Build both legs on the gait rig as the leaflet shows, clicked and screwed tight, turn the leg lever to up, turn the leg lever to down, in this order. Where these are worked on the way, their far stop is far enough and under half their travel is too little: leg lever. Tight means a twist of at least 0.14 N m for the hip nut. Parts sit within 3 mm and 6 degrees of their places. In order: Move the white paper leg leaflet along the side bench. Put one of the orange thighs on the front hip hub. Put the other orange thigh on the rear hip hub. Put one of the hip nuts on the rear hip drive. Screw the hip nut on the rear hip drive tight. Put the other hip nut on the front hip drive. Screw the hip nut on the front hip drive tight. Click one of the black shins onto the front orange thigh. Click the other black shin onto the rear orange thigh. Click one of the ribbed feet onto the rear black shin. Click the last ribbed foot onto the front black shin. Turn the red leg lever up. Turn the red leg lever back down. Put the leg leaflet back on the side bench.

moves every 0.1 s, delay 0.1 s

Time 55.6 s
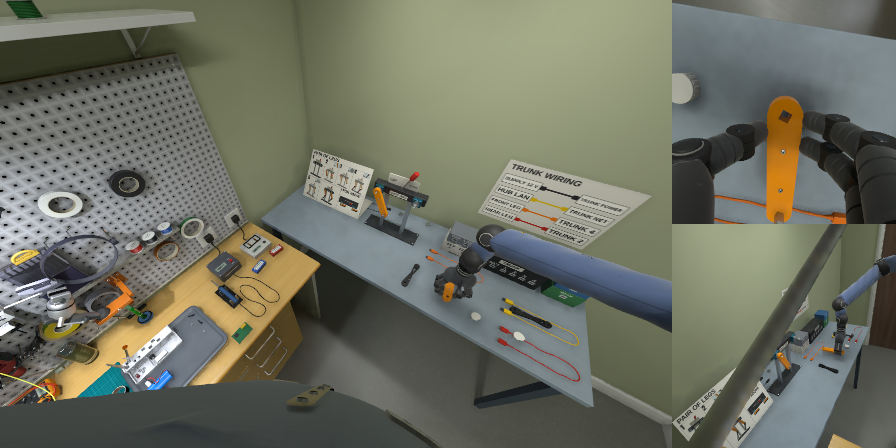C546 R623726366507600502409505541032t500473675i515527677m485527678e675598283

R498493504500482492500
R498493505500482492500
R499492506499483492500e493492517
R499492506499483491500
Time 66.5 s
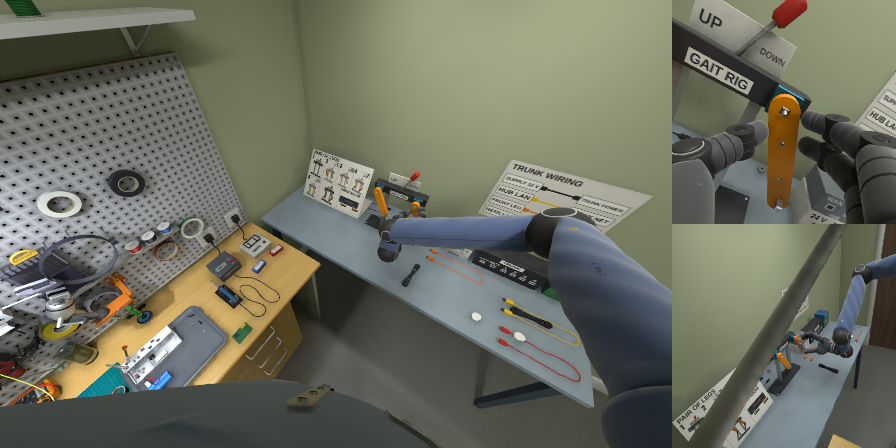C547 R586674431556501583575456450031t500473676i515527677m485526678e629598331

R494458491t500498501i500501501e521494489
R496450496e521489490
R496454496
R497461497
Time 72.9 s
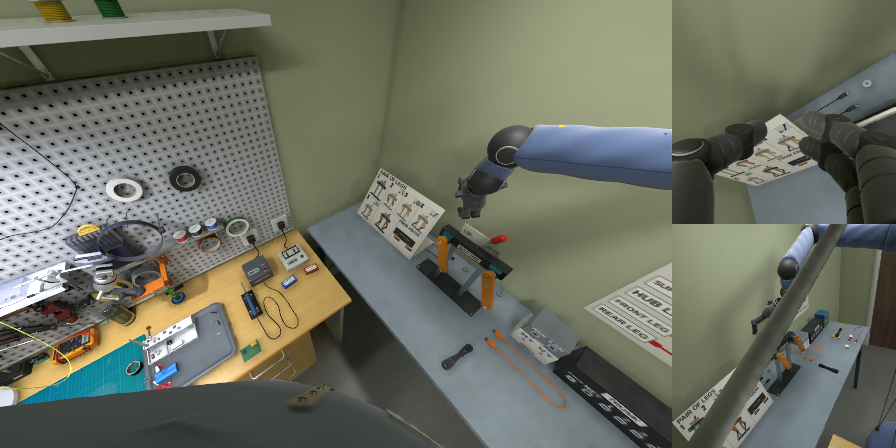C546 R619634408531577555507556417034t500471676i515528678m485528678e673533298

R510488494497517509500e496485502
R510488495498517509500e493474502
R509490495498516508500e494477501
R505492496499511505500
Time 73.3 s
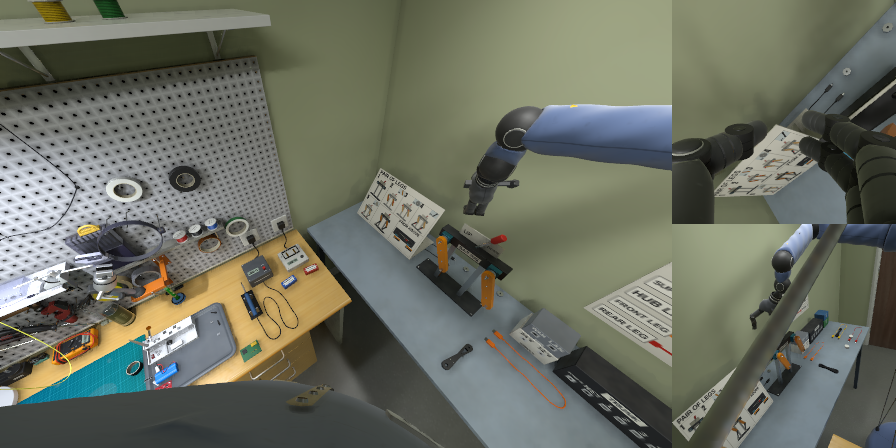C547 R624630406532583545479552417034t500471676i515528678m485528678e672526298

hold
hold
hold
hold
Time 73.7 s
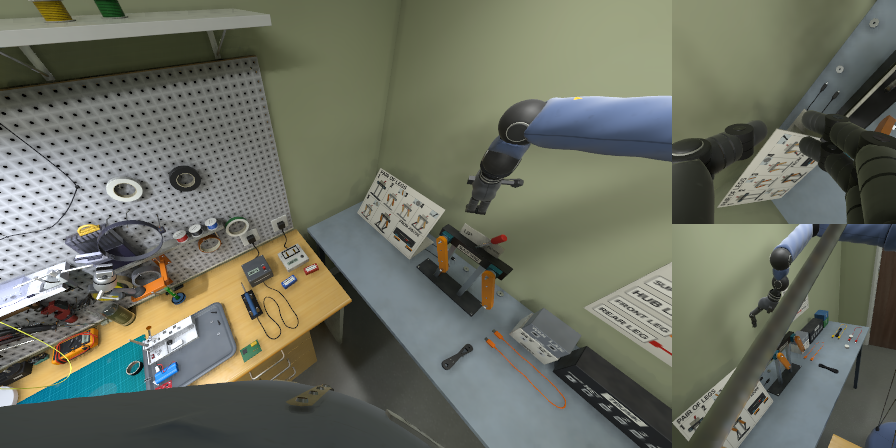C546 R625629405532585542472551419034t500471676i515528678m485528678e671522298

hold
R498498500
hold
R498499500
hold
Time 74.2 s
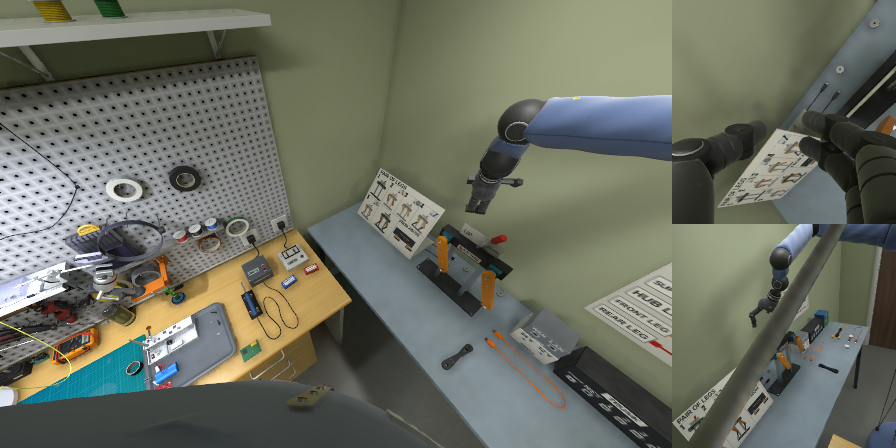C547 R625629406532585542472551419034t500471676i515528678m485528678e671522298

hold
hold
R503496497499507503500e495487502
R508493496499514506500e493482502
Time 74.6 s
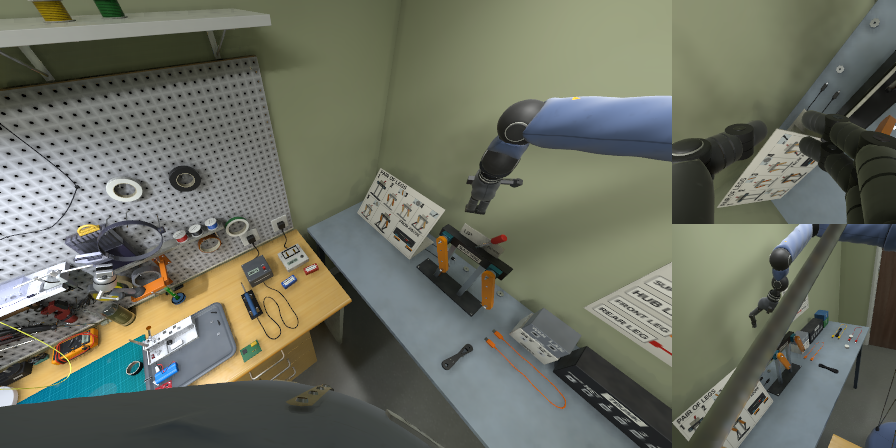C547 R625630406532585542471551419034t500471676i515528678m485528678e670522298

R510491496500518507500e494483501
R510495495499519507500e494485502
R511496496500519507500e495489502
R511499497500519506500e498498502
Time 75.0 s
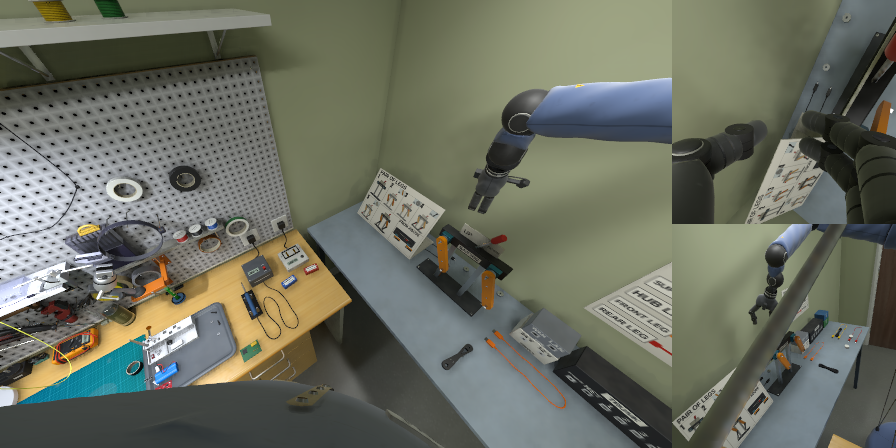C546 R630628404533589533446546429034t500471676i515528678m485528678e668514299

R511501497500518506500e501505501
R511503497500518506500
R512505497501519506500e500507503
R511508498501519505500e496497504
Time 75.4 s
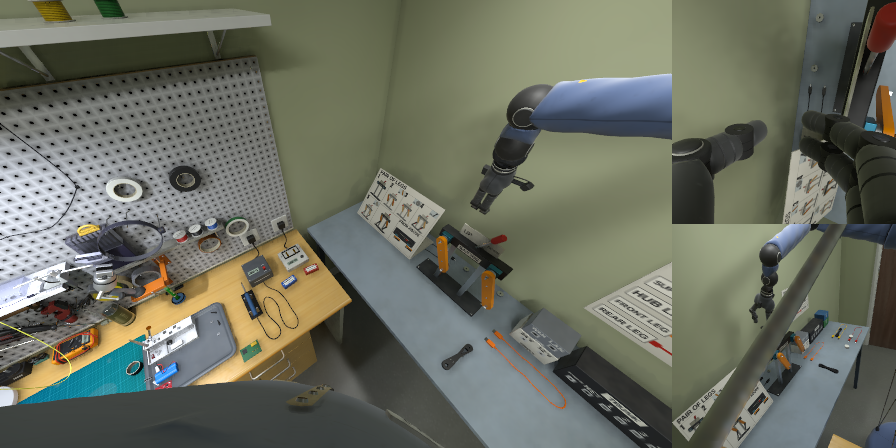C547 R635629403532592524426540447034t500471676i515528678m485528678e667514299

R511510498502519505500e497499504
R511512498502518505500e501507502
R512516498501518505500
R513519499501518505500
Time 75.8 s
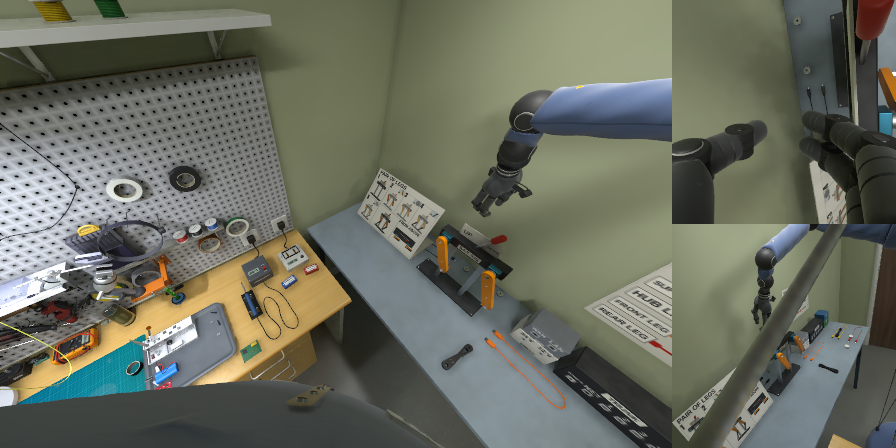C547 R641635402531594518411535470034t500471676i515528678m485528678e667514300

R513522499502519505500
R513525498503519505500
R512527499503518505500
R512530499502518506500
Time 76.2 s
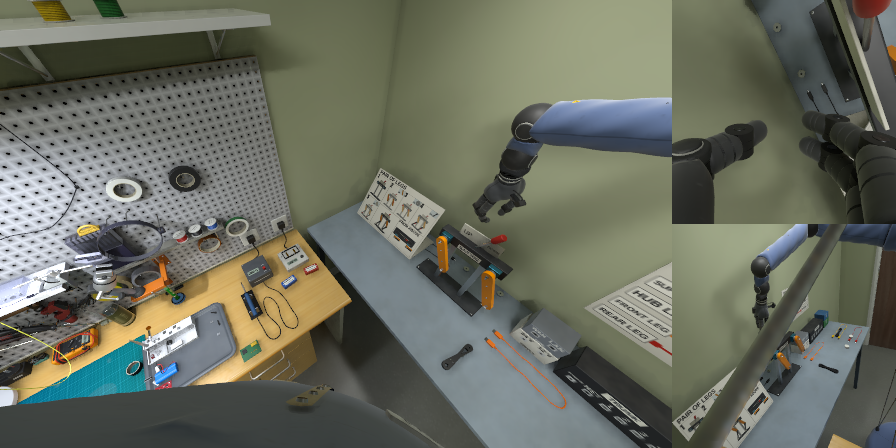C547 R647647402527596512404527500034t500471676i515528678m485528678e669524301

R512534499502519506500e504529503
R512537500503519505500e505535502
R511540500503518505500
R510543499502518506500
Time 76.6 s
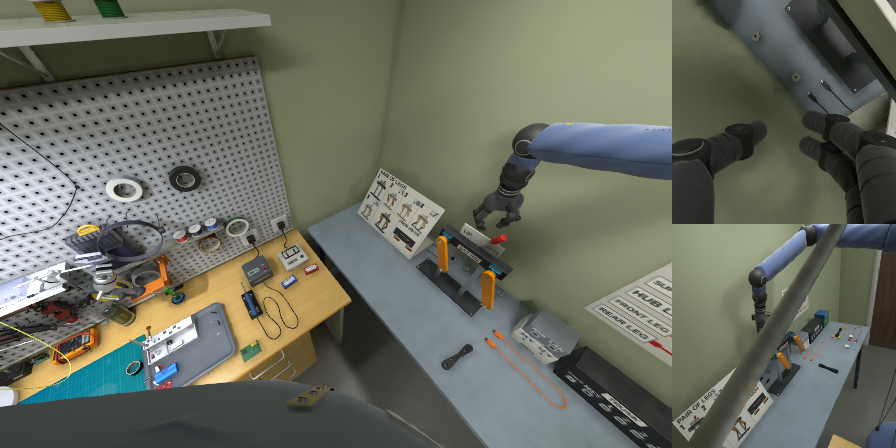C547 R652660402522597508405520524034t500471676i515528678m485528678e670534302

R510547499502518506500
R509549500502518506500
R508552500502518505500e497539504
R507552500502518505500e496538503
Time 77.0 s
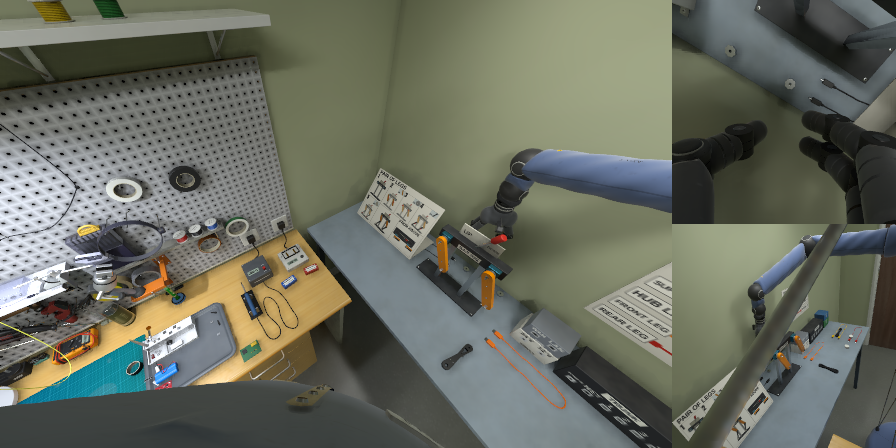C547 R657681402515599504413511548034t500471676i515528678m485528678e671549303

R506554499502517505500e495540503
R505553500502516505500e493539503
R502551500502515505500
R501547500501513505500
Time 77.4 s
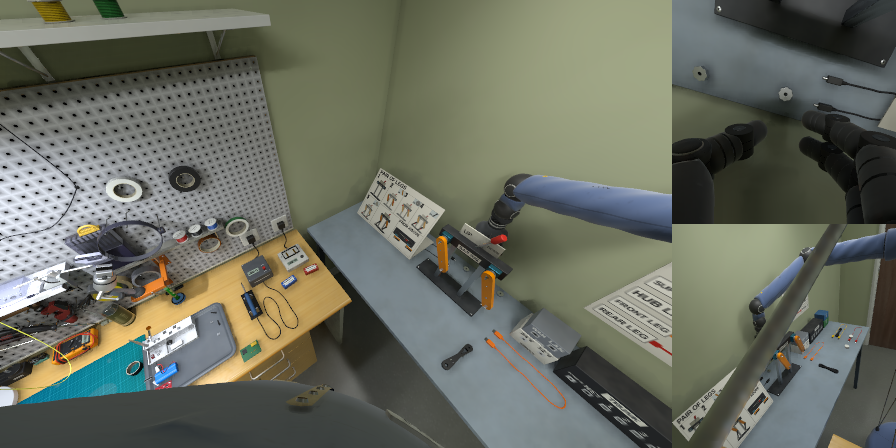C547 R659704402509600503427504569034t500471676i515528678m485528678e669564305

R501538499501510504500
R499528499501508502500
R499514499501505501500
hold
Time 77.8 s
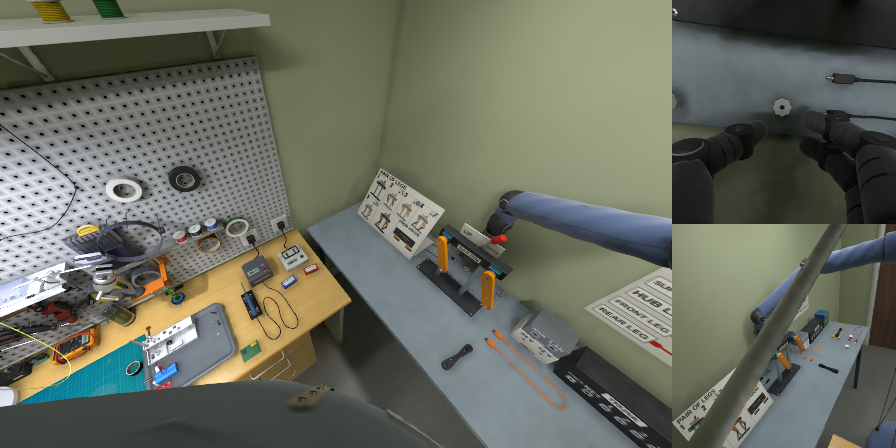C547 R660720402504600502438501579034t500471676i515528678m485528678e665578306

R499498499
hold
hold
hold
R500498500
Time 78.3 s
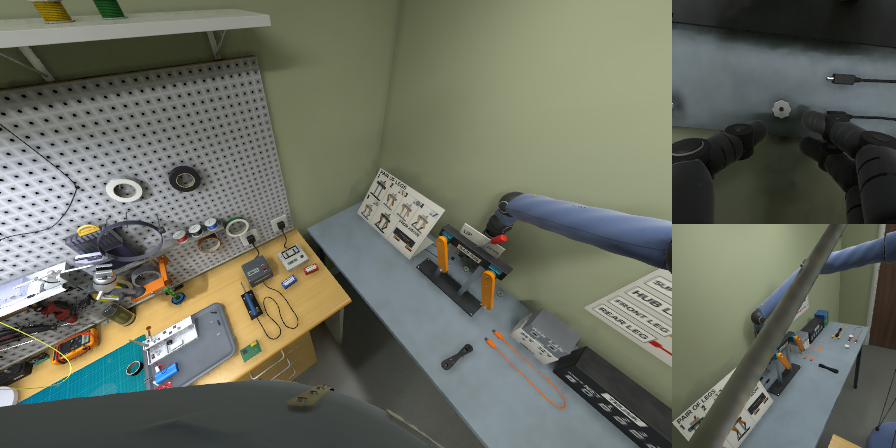C547 R660720402504600503438500579034t500471676i515528678m485528678e665578306

hold
hold
hold
R498507496
R497517493
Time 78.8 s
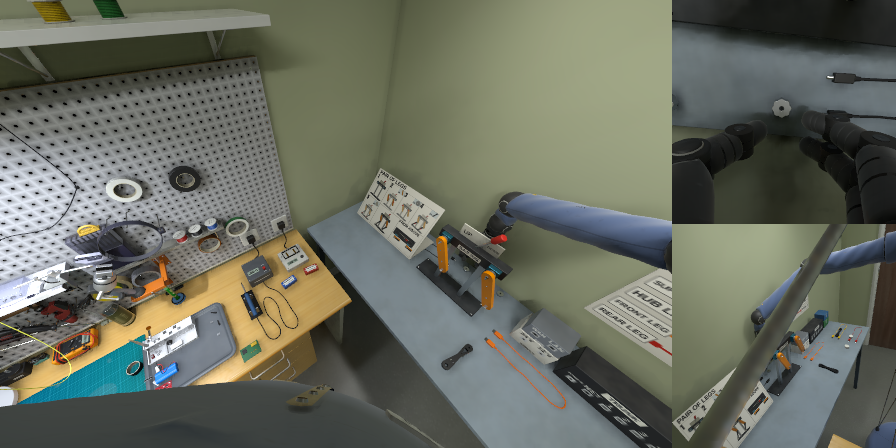C547 R660720402504600503438500579034t500471676i515528678m485528678e665578306

R497522492e494514502
R498519494e494512503
R498517496
R498514498
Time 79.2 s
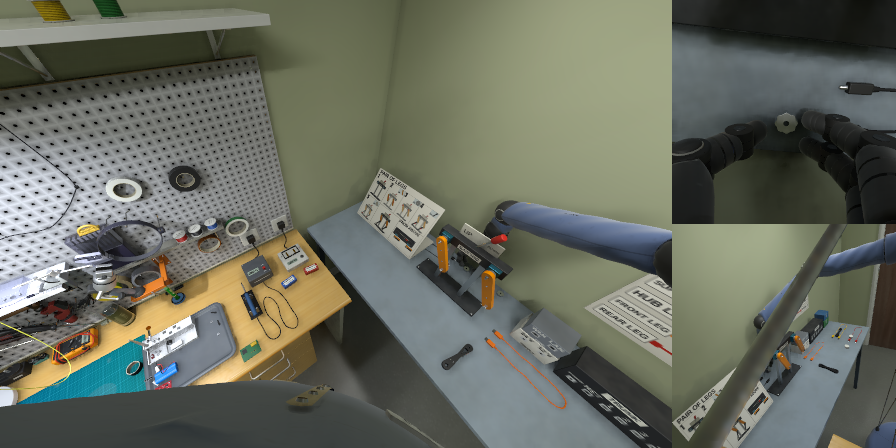C547 R660730400504600502438500579034t500471676i515528678m485528678e664583306

R498510499
R499506499
R499503499
hold
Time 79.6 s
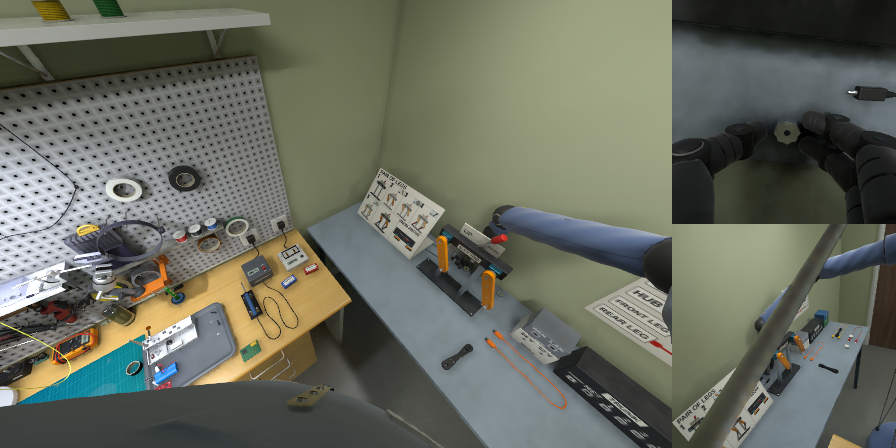C547 R660733400504600503438500579034t500471676i515527678m485528678e663586306

R499500499i500501500
hold
Rt500504500i500497500m500496500
Rt500510500i500491500m500495500
Rt500505500
Rt500505500i500496500m500495500
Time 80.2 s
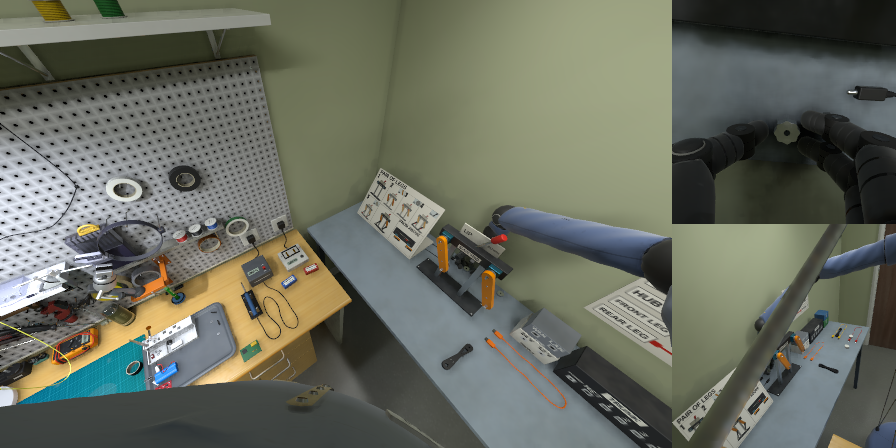C547 R660734400504600503438500579029t500474676i515525678m485525678e662586307

Rt500503500i500497500m500495500
Rm500495500
Rt500509497i500493498m500494498
Rt500518492i500486495m500488495
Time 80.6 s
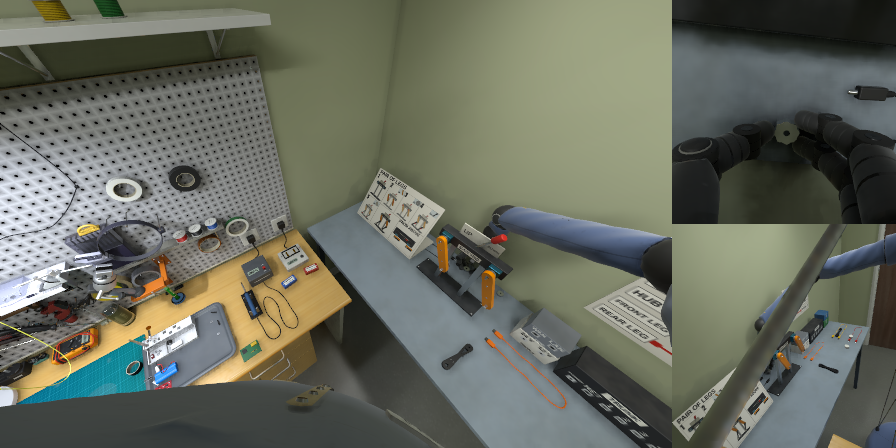C546 R660733400504600502438500579019t500479677i515519678m485520678e662586307

R498499499t500521491i500485495m500485494
R498493499t500517493i500488496m500488495
R499485499t500515494
R500476498502498500500t500514495m500488496
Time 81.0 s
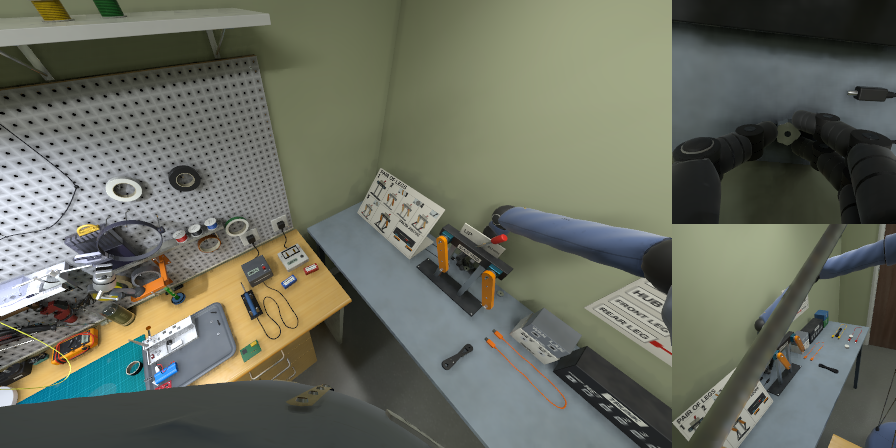C547 R660733399504600503438500579014t500482675i515517677m485519677e663585306

R502471495505496500500t500513495i500489496m500489496
R510471487509493500500t500512495m500490496e530480466
R517475479512491499500t500512496i500491497m500490497
R522480470514491497500t500511496m500491497
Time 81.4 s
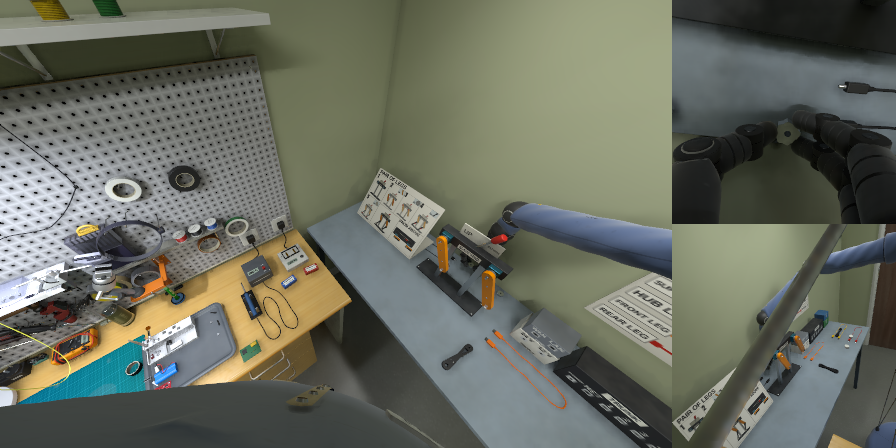C547 R663722396504599512432494573014t500482676i515517677m485519677e676576291

R522484466515492496500
R522488463516493494500t500510496i500492497m500492497
R519489463515494492500t500509496
R515490463514495489500t500509497i500493498e520496442
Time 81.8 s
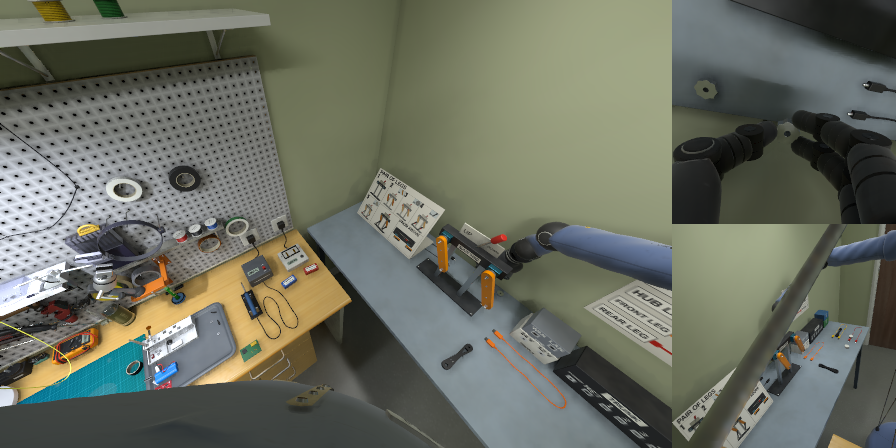C546 R672716384509594533424485563014t500481676i515518677m485519677e690572264

R512489463514497488500m500493498e516496445
R510489463513498487500
R508489463511499485500
R505488464510500484500t500508497
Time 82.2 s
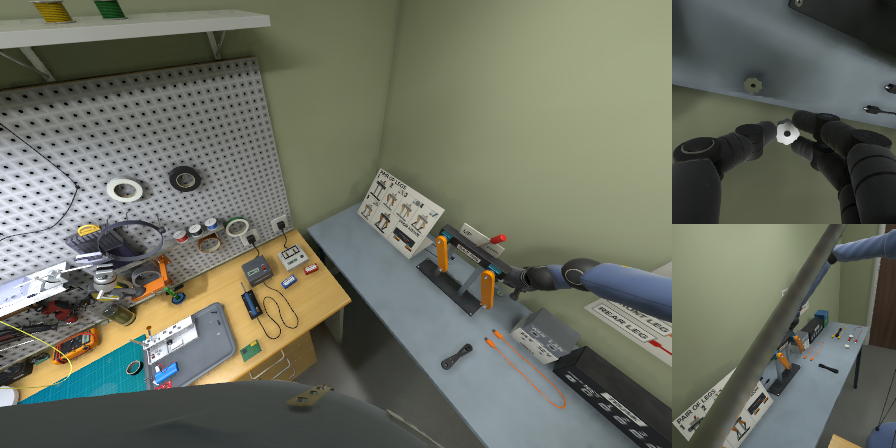C546 R678712370523584550419488557015t500481676i515518677m485519678e696571243

R503488464509501484500i500493498m500493498
R501487465508502483500t500507497i500494498m500494498e503503472
R498486466507502483500
R495485467506503483500t500506498e500511480
